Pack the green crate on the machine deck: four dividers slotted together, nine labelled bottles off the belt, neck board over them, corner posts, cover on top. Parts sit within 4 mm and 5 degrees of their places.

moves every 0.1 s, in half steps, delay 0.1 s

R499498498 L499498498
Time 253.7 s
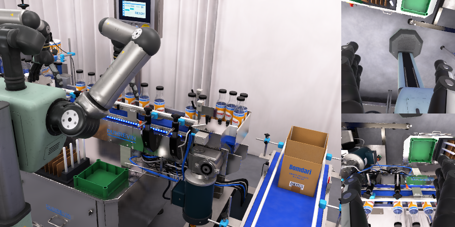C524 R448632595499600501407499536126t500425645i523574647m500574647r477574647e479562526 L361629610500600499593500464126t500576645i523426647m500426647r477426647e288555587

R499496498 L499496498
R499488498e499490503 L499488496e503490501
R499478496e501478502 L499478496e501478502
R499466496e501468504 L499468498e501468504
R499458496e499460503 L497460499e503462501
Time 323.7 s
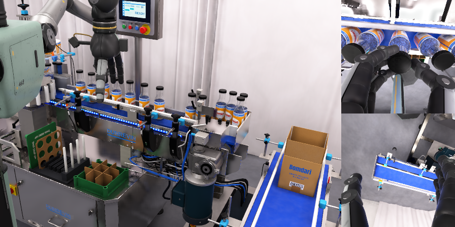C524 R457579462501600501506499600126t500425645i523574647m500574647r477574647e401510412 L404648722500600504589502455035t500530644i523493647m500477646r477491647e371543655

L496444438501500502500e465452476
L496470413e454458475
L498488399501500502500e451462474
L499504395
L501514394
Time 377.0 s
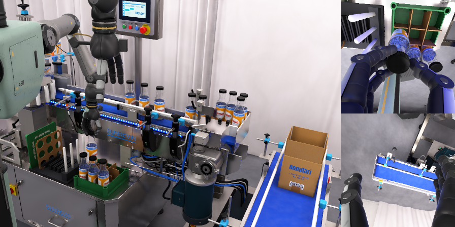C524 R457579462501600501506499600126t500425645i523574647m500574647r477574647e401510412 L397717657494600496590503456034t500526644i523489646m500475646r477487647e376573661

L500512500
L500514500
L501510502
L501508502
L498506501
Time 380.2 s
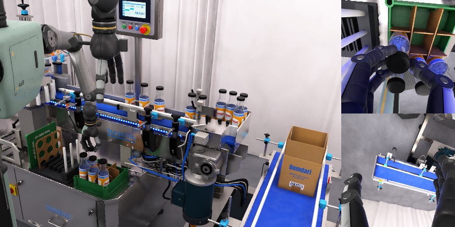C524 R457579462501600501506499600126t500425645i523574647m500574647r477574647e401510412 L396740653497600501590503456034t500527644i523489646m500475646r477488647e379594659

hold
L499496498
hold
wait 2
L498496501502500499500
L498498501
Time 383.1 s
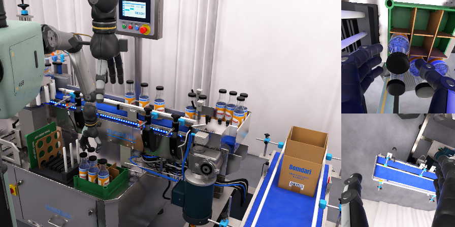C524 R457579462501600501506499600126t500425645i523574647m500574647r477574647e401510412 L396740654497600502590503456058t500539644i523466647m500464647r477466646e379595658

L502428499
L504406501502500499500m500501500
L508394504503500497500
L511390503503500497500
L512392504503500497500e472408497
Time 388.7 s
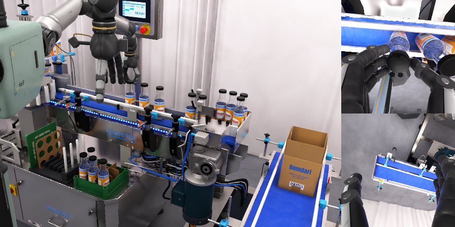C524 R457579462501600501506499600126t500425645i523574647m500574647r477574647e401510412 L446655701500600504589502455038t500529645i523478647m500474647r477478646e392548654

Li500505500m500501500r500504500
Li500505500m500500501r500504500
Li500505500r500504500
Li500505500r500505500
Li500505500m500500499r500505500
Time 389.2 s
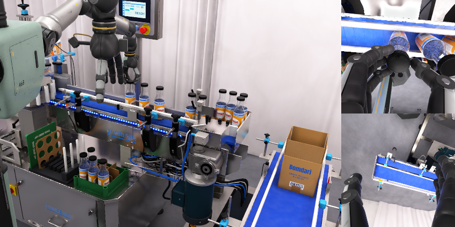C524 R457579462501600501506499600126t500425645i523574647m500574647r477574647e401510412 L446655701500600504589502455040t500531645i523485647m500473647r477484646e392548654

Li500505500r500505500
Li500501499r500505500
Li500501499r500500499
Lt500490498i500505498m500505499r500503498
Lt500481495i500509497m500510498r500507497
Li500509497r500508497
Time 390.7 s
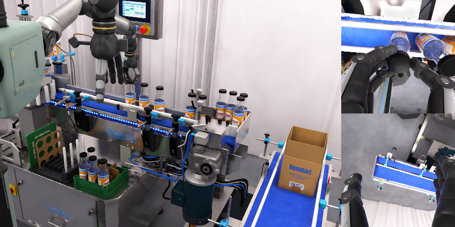C524 R457579462501600501506499600126t500425645i523574647m500574647r477574647e401510412 L446655701500600504589502455035t500528644i523490647m500476646r477489646e392548654

L497428497
L493408492t500477492i500513495m500512497r500512496e487456485
L482400477498500501500m500513496r500512495
L467410458497500503500
L453440435
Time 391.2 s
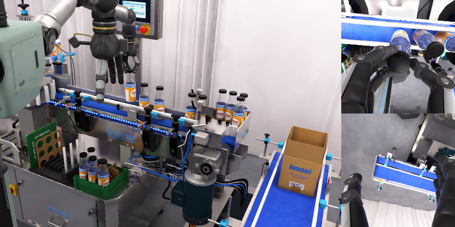C524 R457579462501600501506499600126t500425645i523574647m500574647r477574647e401510412 L445636699500600504589502455034t500528644i523490647m500476646r477489646e387537651

L443468416499500503500
L438494407
L438512409
L445538417
L453562429
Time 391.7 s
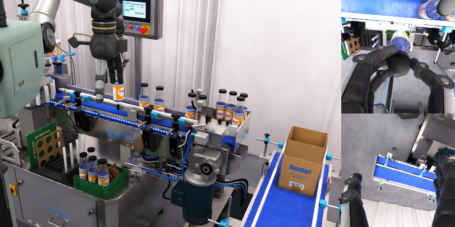C524 R457579462501600501506499600126t500425645i523574647m500574647r477574647e401510412 L430630677498600503589503455034t500528644i523490647m500476646r477489646e367528648

L463582439
L470590447
L474594454
L478596459500500500500
L480598460
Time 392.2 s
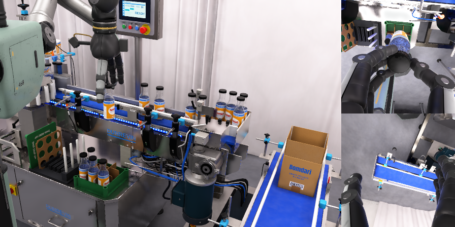C524 R458579462501600501506499600126t500425645i523574647m500574647r477574647e401510412 L421652662498600502589503455034t500528644i523490647m500476646r477489646e363535651

L483600461
L484602463
L484600465
L482598466
L479600469
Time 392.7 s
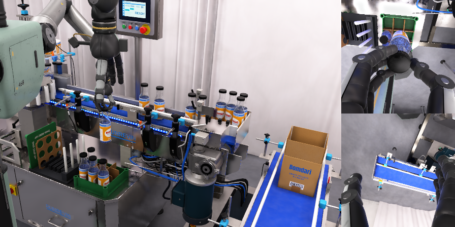C524 R457579462501600501506499600126t500425645i523574647m500574647r477574647e401510412 L416681652497600502590503456034t500528644i523490647m500476646r477489646e371551658

L481596475501500502500
L485592480499500504500
L499582492497500509500
L513570502497500516500
L518550503496500514500
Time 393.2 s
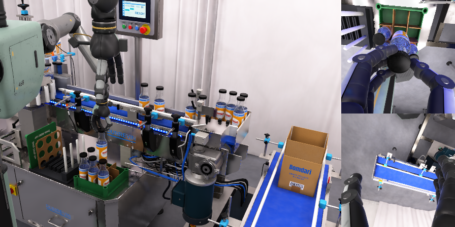C524 R457579462501600501506499600126t500425645i523574647m500574647r477574647e401510412 L413708647493600501589506456034t500528644i523490647m500476646r477489646e378574661

L511532501497500509500
L504514501499500504500
L499500498501500502500
hold
hold
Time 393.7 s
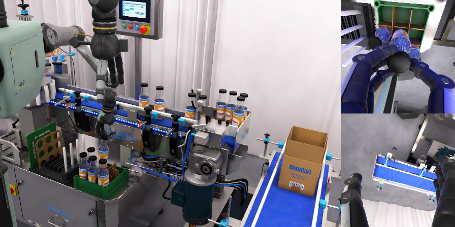C524 R457579462501600501506499600126t500425645i523574647m500574647r477574647e401510412 L416717647485599499589513456034t500528644i523490647m500476646r477489646e382586660

hold
hold
L500498500
L500498500
hold
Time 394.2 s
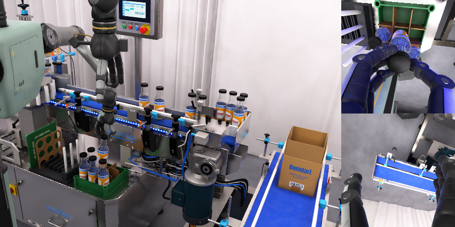C524 R457579462501600501506499600126t500425645i523574647m500574647r477574647e401510412 L416717648485599499589513456034t500528644i523490647m500476646r477489646e382586659

hold
L497502499
L497510499503500501500
L497514497
L499512498
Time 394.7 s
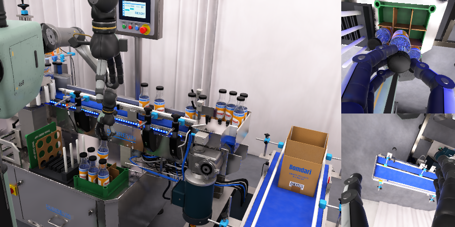C524 R457579462501600501506499600126t500425645i523574647m500574647r477574647e401510412 L416719648484599500589514456034t500528644i523490647m500476646r477489646e383588659

L502510499
L504508501
L502506499
L495506497501500497500r500511496
hold
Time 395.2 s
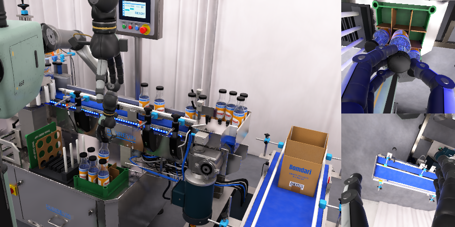C524 R457579462501600501506499600126t500425645i523574647m500574647r477574647e401510412 L417722648485599500589514456034t500528644i523490647m500476646r477489646e384591658

hold
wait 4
L497498497
hold
hold
L499496498
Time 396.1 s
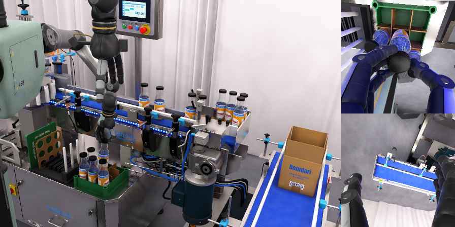C524 R457579462501600501506499600126t500425645i523574647m500574647r477574647e401510412 L416723648485599500589513456034t500528644i523490647m500476646r477489647e383591658

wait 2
L490502495501500496500
L481506494501500491500
L474508492503500489500
L473512490504500488500
L476522491504500488500
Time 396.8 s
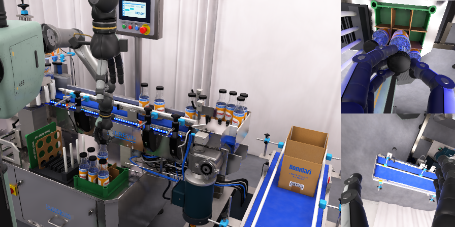C524 R457579462501600501506499600126t500425645i523574647m500574647r477574647e401510412 L414724647490600501589509456034t500528644i523490647m500476646r477489647e382589659

L483532493503500491500
L491544497
L497550499
L501544497
L499530496
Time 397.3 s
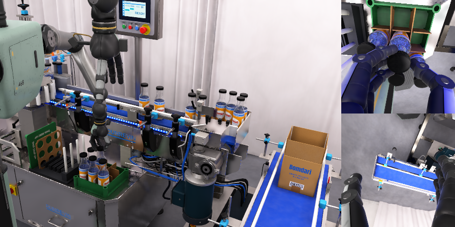C524 R457579462501600501506499600126t500425645i523574647m500574647r477574647e401510412 L410735646497600504590505456034t500528644i523490647m500476646r477489647e381596658

L499512496502500499500
L497500499
hold
hold
hold
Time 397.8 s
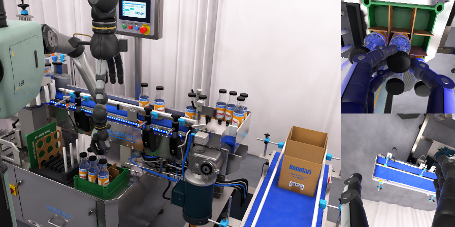C524 R457579462501600501506499600126t500425645i523574647m500574647r477574647e401510412 L410739645497600504590505456034t500528644i523490647m500476646r477489647e381600657

L497498499
hold
L497500499m500514495
L497502499
L497502497
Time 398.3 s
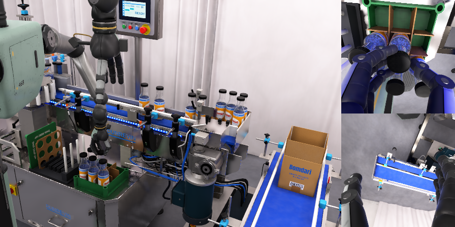C524 R457579462501600501506499600126t500425645i523574647m500574647r477574647e401510412 L410740646497600504590505456034t500528644i523490647m500476646r477489647e381600657

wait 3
Lt500488497i500506498m500507498r500506498
Lt500501500i500501500m500501500r500501500
L497500499i500499500m500499500r500499500
hold
Lt500499500i500499500m500499500r500499500
Lt500501500i500499500m500499500r500499500
Lt500505500i500495500m500495500r500494500
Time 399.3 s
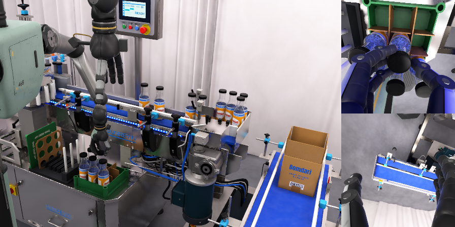C524 R457579462501600501506499600126t500425645i523574647m500574647r477574647e401510412 L410740645497600504590505456038t500530645i523488647m500474646r477487647e381600656

Lt500509500i500488499m500491500r500487499
Li500483499m500493500r500485499
Lt500504500i500484499m500496500r500485499
Lt500500501i500490500r500492500
Lt500498500i500496500
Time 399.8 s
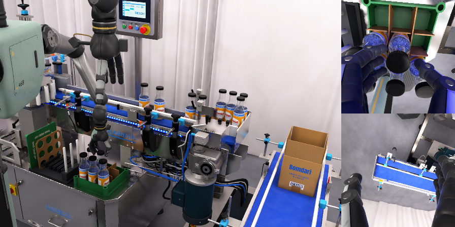C524 R457579462501600501506499600126t500425645i523574647m500574647r477574647e401510412 L410741645497600504590505456053t500538645i523471646m500467646r477471646e381601656

Lt500497500
Lt500497500
Lt500497500
Lt500497500
hold
Lt500498500
L499488498
L499472498
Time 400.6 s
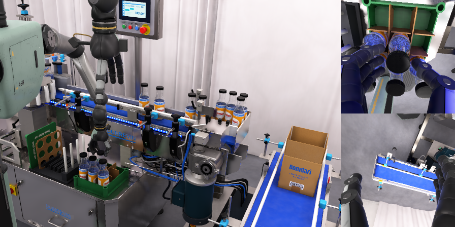C524 R457579462501600501506499600126t500425645i523574647m500574647r477574647e401510412 L410740645497600504590505456048t500533645i523469646m500467646r477469646e381601656

L498446501
L495418504m500501500
L494400506501500497500m500502500
L491394511
L490394516501502497500m500502500
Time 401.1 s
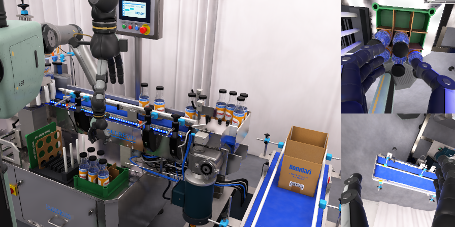C524 R457579462501600501506499600126t500425645i523574647m500574647r477574647e401510412 L410721647498600505590504456047t500533645i523469646m500468646r477469646e380585660

L491394518501502497500
L496394520501500497500e475400494
L501396521501500496500
L506396525
L511398528
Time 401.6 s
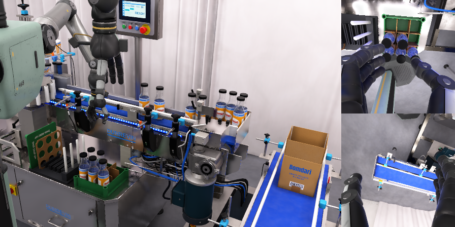C524 R457579462501600501506499600126t500425645i523574647m500574647r477574647e401510412 L409692653501600507589502455046t500532645i523469646m500469646r477469646e374556659

L516400528
L521402533
L528404535
L533404537
L540410539498500501500
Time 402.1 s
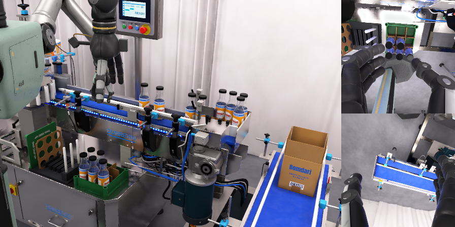C524 R457579462501600501506499600126t500425645i523574647m500574647r477574647e401510412 L416665662501600507589502455046t500532645i523469646m500469646r477469646e368536652

L552418542
L563432542498500501500
L574448545
L585466546498500501500
L593484545
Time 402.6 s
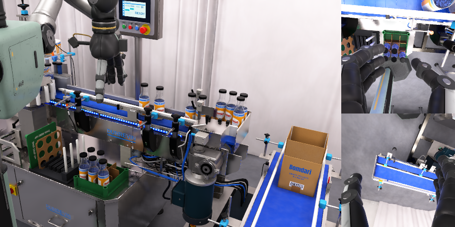C524 R457579462501600501506499600126t500425645i523574647m500574647r477574647e401510412 L433647674501600505589502455046t500532645i523469646m500469646r477469646e371531649

L590496542
L582500536e577546508
L574500532
L571500531500500500500
L569500530
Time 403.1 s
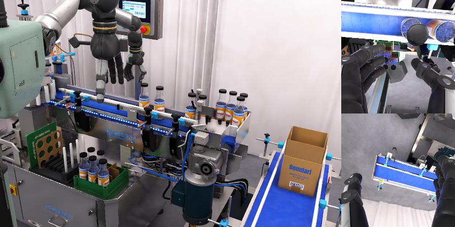C524 R457579462501600501506499600126t500425645i523574647m500574647r477574647e401510412 L456646686500600504589502455046t500532645i523469646m500469646r477469646e392541652

L553500520
L534500512
L515498506
hold
hold
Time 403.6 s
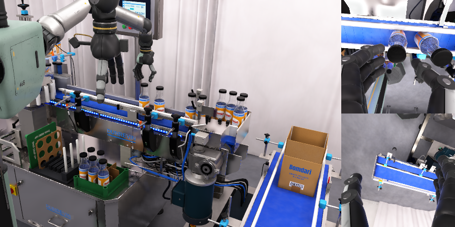C524 R458579462501600501506499600126t500425645i523574647m500574647r477574647e401510412 L468647690499600504589502455046t500532645i523469646m500469646r477469646e408545647

hold
hold
hold
L497504497t500504500i500496500m500496500r500496500
L495510497
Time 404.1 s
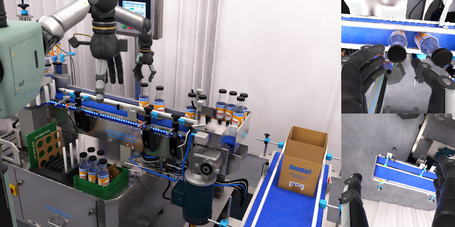C524 R457579462501600501506499600126t500425645i523574647m500574647r477574647e401510412 L468647690500600504589502455046t500533645i523469646m500469646r477469646e408545647

L495514497
L497516497
L497518497
L497520497
L497518497
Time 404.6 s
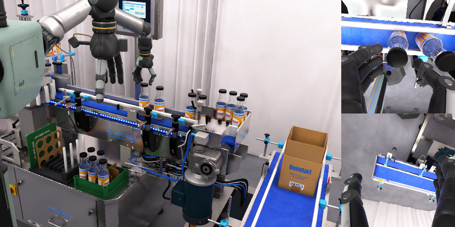C524 R457579462501600501506499600126t500425645i523574647m500574647r477574647e401510412 L467652690500600504589502455053t500536645i523466646m500466646r477466646e408547648

L497516497
L497508497
hold
hold
hold
hold
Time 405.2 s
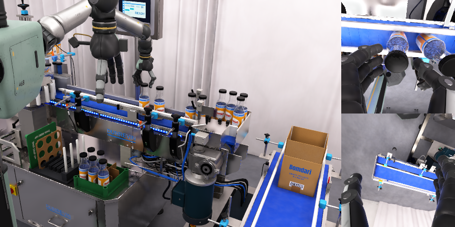C524 R457579462501600501506499600126t500425645i523574647m500574647r477574647e401510412 L467656690500600504589502455053t500536645i523466646m500466646r477466646e409549648

hold
L495496497
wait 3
Lt500497500i500503500m500503500r500503500
Lt500495500i500505500m500505500r500504500
Lr500504500
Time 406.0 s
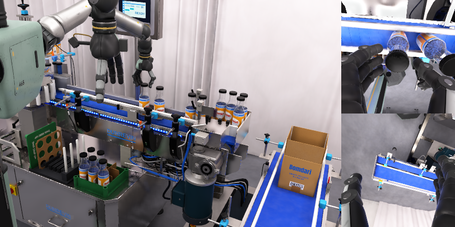C524 R457579462501600501506499600126t500425645i523574647m500574647r477574647e401510412 L467656690500600504589502455051t500535645i523467646m500467646r477467646e408549648

Lt500495500i500505500m500505500r500504500
Lt500495500i500504500m500505500r500504500
Lt500495500i500505500m500505500r500504500
Lt500495500i500504500m500505500r500504500
Lt500495500i500504500m500499500r500504500
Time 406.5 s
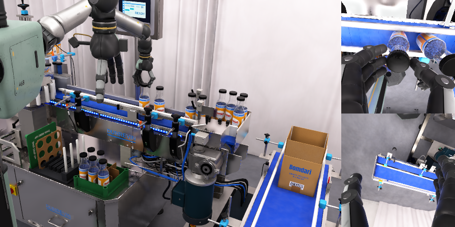C524 R457579462501600501506499600126t500425645i523574647m500574647r477574647e401510412 L467656690500600504589502455038t500529645i523474646m500473647r477473646e408549648

Lt500501500i500504501r500504501
Lt500501500i500504501r500504501
Li500505500r500504500
Li500506500r500506500
Li500506500r500506500
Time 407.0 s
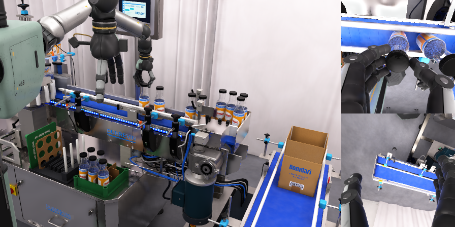C524 R457579462501600501506499600126t500425645i523574647m500574647r477574647e401510412 L467656690500600504589502455039t500528645i523480647m500471647r477478647e408549648

Li500506500r500505500
Li500506500r500506500
Li500502500r500506500
Lr500505500
Li500500499r500506500
